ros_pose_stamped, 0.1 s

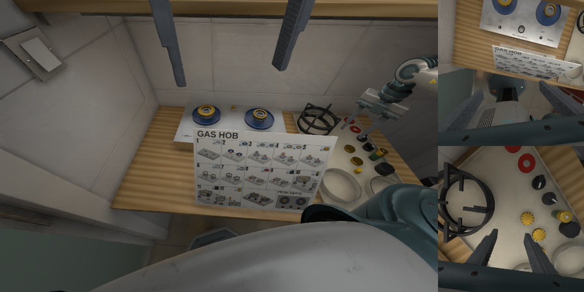R 380 -695 118, 0 0 -100, -90 -43 0, 60. L 309 -95 495, -1 -1 -100, 0 -100 1, 128. Base. Camera 124 -24 584, 58 -16 -80, -27 -96 0
right_pose: {position: {x: 0.3799, y: -0.6949, z: 0.1181}, orientation: {x: -0.844, y: 0.536, z: 0.001, w: 0.002}}
right_gripper: {position: 0.0602}
left_pose: {position: {x: 0.3090, y: -0.0952, z: 0.4951}, orientation: {x: 1.000, y: 0.000, z: -0.003, w: 0.003}}
left_gripper: {position: 0.1280}
base: {forward: 0.0000, left: 0.0000, turn_left: 0.000}

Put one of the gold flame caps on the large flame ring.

right_pose: {position: {x: 0.3563, y: -0.7295, z: 0.0679}, orientation: {x: -0.844, y: 0.536, z: -0.001, w: -0.001}}
left_pose: {position: {x: 0.3094, y: -0.0952, z: 0.4950}, orientation: {x: 1.000, y: 0.000, z: -0.002, w: 0.003}}
base: {forward: -0.0001, left: -0.0001, turn_left: 0.000}
